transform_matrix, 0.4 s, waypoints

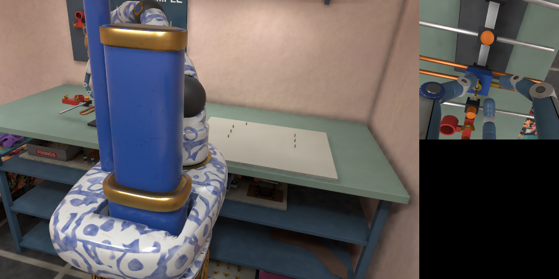R 406 477 129, -1 0 -100, -93 36 1, 35, tips 0 -27 147, 21 12 147, -21 12 146. Base. Camera -657 -234 500, 89 20 -41, 24 -97 6
matrix: -0.356 -0.935 -0.012 0.406 -0.935 0.356 -0.001 0.477 0.005 0.011 -1.000 0.129; gripper: 0.035; thumb: 0.000 -0.027 0.147; index: 0.021 0.012 0.147; middle: -0.021 0.012 0.146
base: 0.000 0.000 0.000

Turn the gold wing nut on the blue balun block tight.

matrix: -0.954 -0.300 -0.012 0.403 -0.299 0.954 -0.008 0.507 0.014 -0.004 -1.000 0.128; gripper: 0.033; thumb: 0.000 -0.024 0.146; index: 0.021 0.013 0.146; middle: -0.022 0.013 0.147
